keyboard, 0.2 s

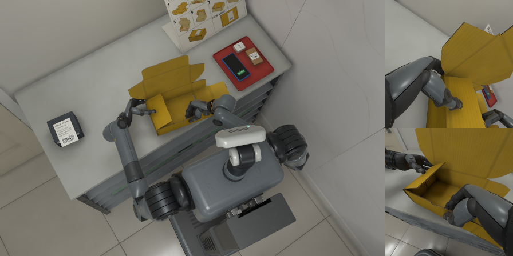R 44 1512 575, -41 81 -42, -53 17 83, 0, tips 17 38 122, 24 52 124, 6 51 124, -13 50 121. L -140 1489 634, 92 24 31, 38 -32 -87, 80, tips 20 2 123, 28 -94 125, 6 -95 125, -17 -96 121. Base. Camera 1572, 3 94 33, 100 -4 0

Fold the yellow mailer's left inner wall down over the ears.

L> d2 f6 s5 i7 j5 x2 thumb -1 -1 0 ring 0 1 0
